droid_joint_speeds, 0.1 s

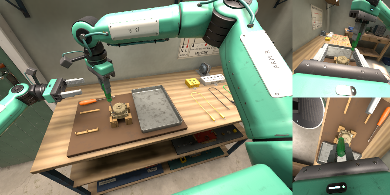R joints 116 12 -102 91 -64 84 -47, 548 38 276, 0 -1 -100, 85 52 0, 21. L joints 52 48 -47 93 148 -58 104, 618 152 259, 0 -100 2, -100 0 0, 75. Torso joints 585. Base. Camera 136 -20 581, 71 -19 -68, -26 -97 0

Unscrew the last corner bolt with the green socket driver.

[0.20, -0.04, -0.28, 0.00, 0.23, -0.24, 2.06, 1.00, 0.00, 0.00, 0.00, 0.00, 0.00, 0.00, 0.00, 0.32, 0.001, 0.000, 0.000, 0.00]
